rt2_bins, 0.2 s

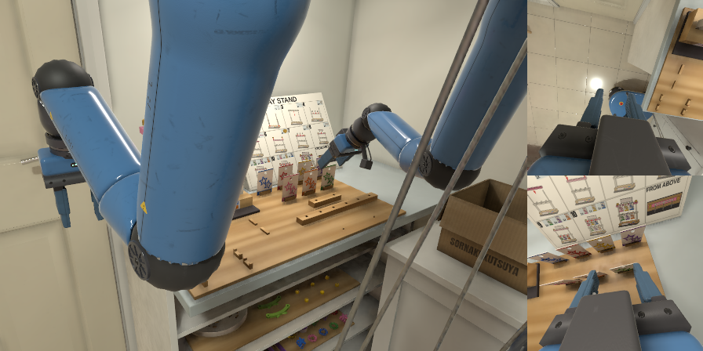R 610 -420 113, 66 -1 -75, -6 -100 -4, 64. L 507 289 179, 12 2 -99, 0 -100 -2, 42. Base. Camera -127 353 483, 76 -53 -37, -57 -82 2

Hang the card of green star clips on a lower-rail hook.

0 128 119 121 123 122 137 81 128 128 128 128 128 128 141 128 128 128
